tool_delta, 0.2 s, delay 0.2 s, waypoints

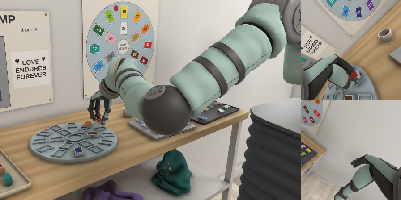R 435 90 1299, 0 100 0, -55 0 84, 81, tips 13 -10 103, 18 89 104, 3 90 105. L -134 354 864, -3 100 3, 75 4 -66, 14, tips 12 -26 104, 17 -52 106, 3 -53 105. Base. Camera 1199, 2 31 95, 100 -5 0

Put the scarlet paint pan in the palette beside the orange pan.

R499500500500500500500 L499500509500500500486t502484495i500511496m500505498 B500500499
